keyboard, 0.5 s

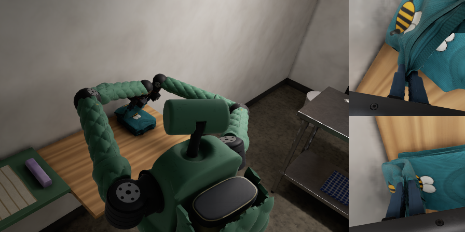R -32 1172 1730, -37 89 24, 67 44 -60, 7. L -119 1173 1633, -39 90 21, 85 44 -29, 8. Camera 2153, 8 59 80, 99 -13 0

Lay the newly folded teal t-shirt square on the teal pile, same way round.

R> d20 f30 s18 k1 l1 L> d20 f31 s19 e1 l1 x4
